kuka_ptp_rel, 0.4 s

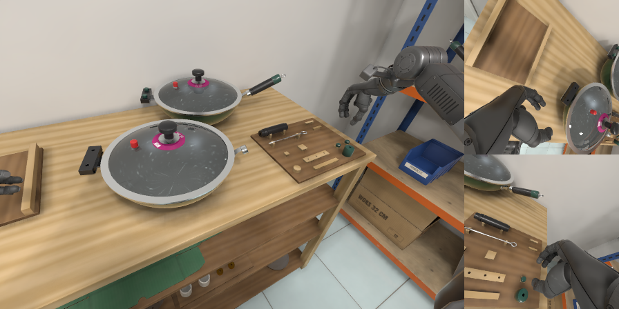R joints 93 84 -67 67 83 -69 0, 475 -675 128, 0 0 -100, 95 -31 0, 30, tips 15 24 125, 23 69 125, 6 69 125, -10 41 66, -22 39 60. L joints 81 45 -54 83 103 -82 95, 562 140 149, -22 -92 -32, -53 -16 83, 44, tips 15 -18 124, 23 -77 125, 6 -76 125, -10 -40 66, -22 -39 60. Torso joints 205. Base. Head -30 33. Camera 136 -46 461, 65 -42 -64, -50 -87 6

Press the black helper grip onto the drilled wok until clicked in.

R: PTP_REL {A1 -0.47, A2 -2.78, A3 -6.02, A4 -13.88, A5 7.57, A6 6.80, A7 -11.99}
R: GRIP(29.7)
L: PTP_REL {A1 -3.19, A2 -3.10, A3 0.13, A4 -4.02, A5 2.41, A6 5.18, A7 14.39}
L: GRIP(44.0)
